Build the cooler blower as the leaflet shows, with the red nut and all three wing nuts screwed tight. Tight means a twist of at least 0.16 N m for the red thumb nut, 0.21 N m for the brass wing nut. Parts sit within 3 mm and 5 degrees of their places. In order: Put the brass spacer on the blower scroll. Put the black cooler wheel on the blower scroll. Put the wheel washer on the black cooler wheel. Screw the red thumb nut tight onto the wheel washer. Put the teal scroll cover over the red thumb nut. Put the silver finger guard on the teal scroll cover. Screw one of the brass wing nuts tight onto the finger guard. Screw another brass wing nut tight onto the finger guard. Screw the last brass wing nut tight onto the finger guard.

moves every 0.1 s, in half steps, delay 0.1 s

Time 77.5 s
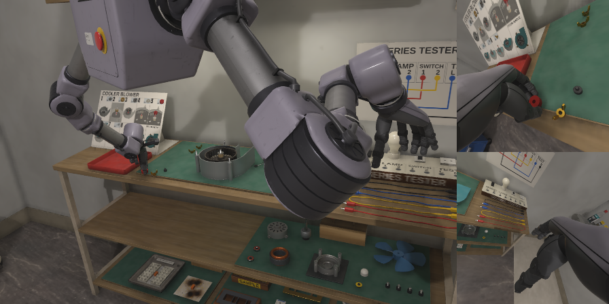C523 R578585432500600500582500557096t515488623i526605624m505606625r484606622l460602603e519548346 L397662606500600501525500403023t515473625i522435626m505435626r489460566l473463560e371563527

Lt502485495i500505498m500505497
Lt501485496m500507498r500500497l500500497
Li499507498m500508497r500500497
Lt501486496i499508498r500500497l500500498
Lm500509497r500500497l500500498
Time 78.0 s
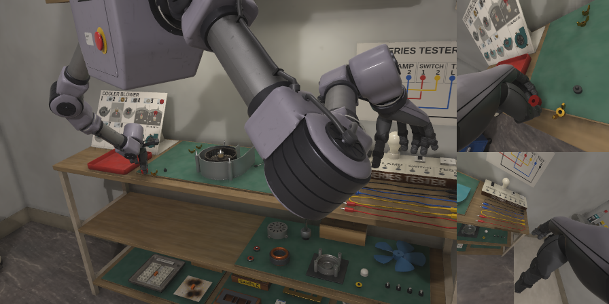C523 R578585432500600500582500557096t515488623i526605624m505606625r484606622l460602603e519548346 L397663606500600500525500403021t515470624i522435625m505434625r489460561l473462556e371563527

Lr500499497l500500498
L500496500
L500482500i499507498m500508497r500499498l500499498
L504462500
L520440500r500499498l500499498
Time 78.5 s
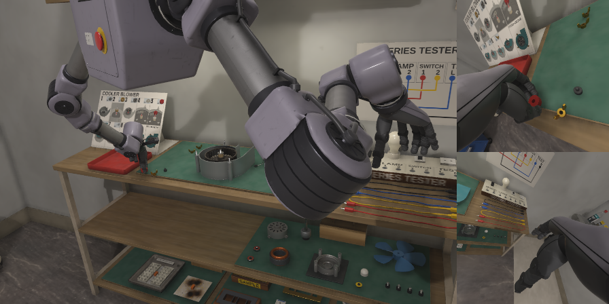C523 R578585432500600500582500557096t515488623i526605624m505606625r484606622l460602603e519548346 L398659606500600500525500403021t515470624i522435625m505434625r488458557l473462553e368560528

L538426499
L561428496
L579436495r500499500l500499499
L592448495
L596456495
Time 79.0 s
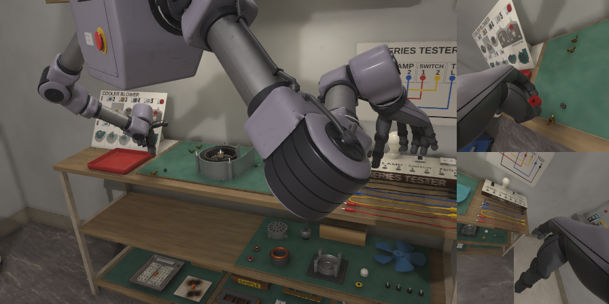C523 R578585432500600500582500557096t515488623i526605624m505606625r484606622l460602603e519548346 L414641605500600501525501403021t515470624i522435625m505434625r488457556l472460551e365555533

L597464493
L602468493
L604472493
L605474494
L603478495
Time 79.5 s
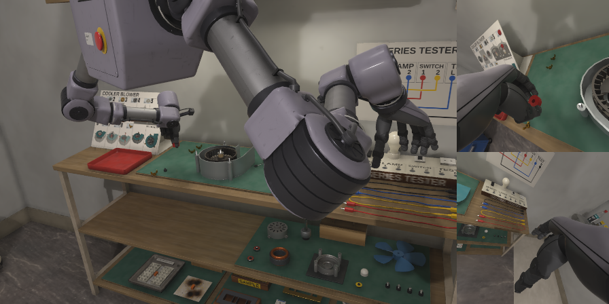C523 R578585432500600500582500557096t515488623i526605624m505606625r484606622l460602603e519548346 L440633603500600500525500403021t515470624i522435625m505434625r488457556l472460551e382572527

L604482493
L602484493
L604486493
L603486495
L596490495
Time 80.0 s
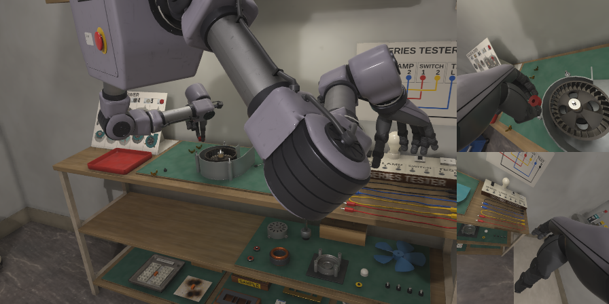C523 R578585432500600500582500557096t515488623i526605624m505606625r484606622l460602603e519548346 L467629601500600500525500403021t515470624i522435625m505434625r488457556l472460551e412584521

L577492495
L550496496
L525498498
hold
hold
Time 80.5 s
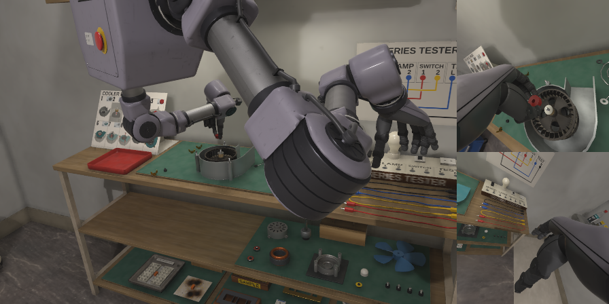C523 R578585432500600500582500557096t515488623i526605624m505606625r484606622l460602603e519548346 L479628600500600500525500403021t515470624i522435625m505434625r488457556l472460551e426586520

hold
hold
L500502500500490500500
L500504500500480500500
L500506500500464500500
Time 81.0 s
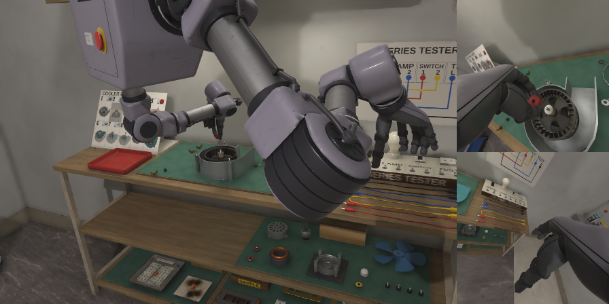C523 R578585432500600500582500557096t515488623i526605624m505606625r484606622l460602603e519548346 L479628600500600500531500405021t515470624i522435625m505434625r488457556l472460551e427586520

L499506502500448500500
L500508500500436500500
L502510501500428500500
L502512501500424500500
L500512500499424502500
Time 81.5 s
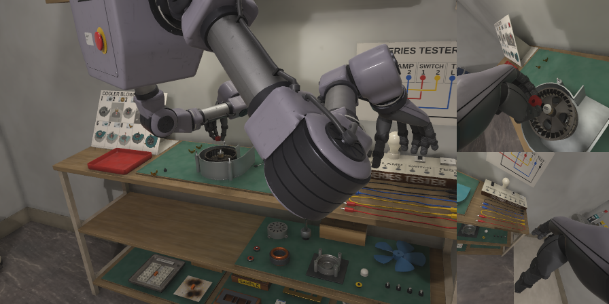C523 R578585432500600500582500557096t515488623i526605624m505606625r484606622l460602603e519548346 L479631601501600501578500438021t515470624i522435625m505434625r488457556l472460551e442583525

L500512500499424502500
L500510500499426502500
L500508500500434500500
L500508500500444500500
L500506500500458500500
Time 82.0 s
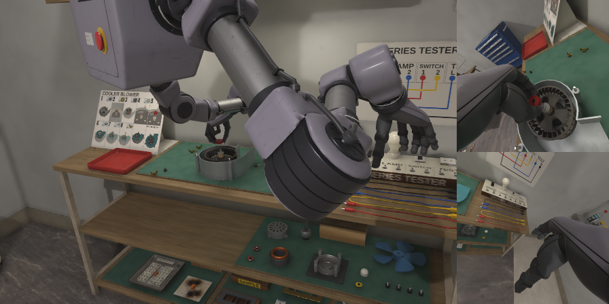C523 R578585432500600500582500557096t515488623i526605624m505606625r484606622l460602603e519548346 L479634600500600501600500495021t515470624i522435625m505434625r488457556l472460551e453576536

L502502501500474500500
L500502500500488500500
L500500500498496499500
hold
L499500502
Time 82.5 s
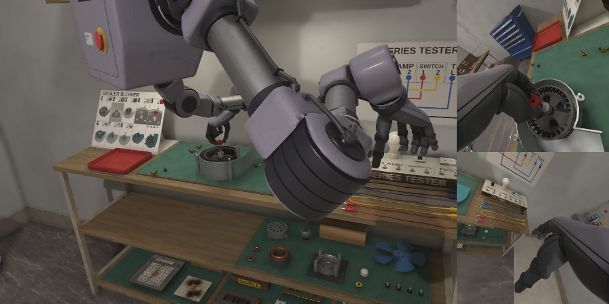C523 R578585432500600500582500557096t515488623i526605624m505606625r484606622l460602603e519548346 L479634600500600501600500508021t515470624i522435625m505434625r488457556l472460551e455574538

hold
hold
hold
L500510500
L502520501
L502524501
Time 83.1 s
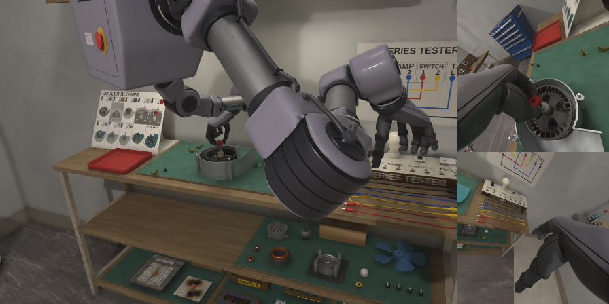C523 R578585432500600500582500557096t515488623i526605624m505606625r484606622l460602603e519548346 L479636601500600501600500508021t515470624i522435625m505434625r488457556l472460551e456574539

L502522501
L502516501
L502514501
L500512500
L500512500
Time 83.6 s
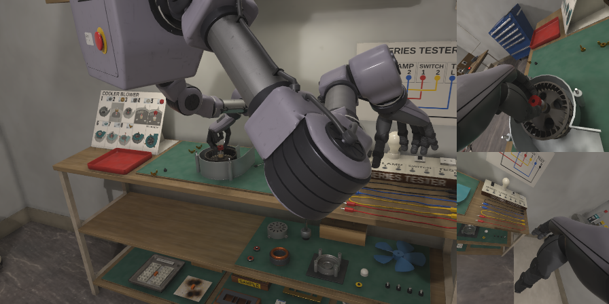C523 R578585432500600500582500557096t515488623i526605624m505606625r484606622l460602603e519548346 L479641601500600501600500508021t515470624i522435625m505434625r488457556l472460551e458573539

L500512500t501486496i500506498m500509496l500499500
L500510500
L500506500
hold
hold
L502500501500546500500
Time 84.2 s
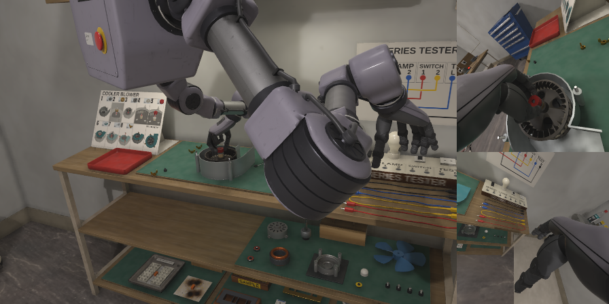C523 R578585432500600500582500557096t515488623i526605624m505606625r484606622l460602603e519548346 L479643601500600501600500508021t515470624i522435624m505435624r488457556l472459551e458573539

L503500499500592500500
L502500496502612501500
L501500498502614501500
L501500498503618499500
L501500498501614498500
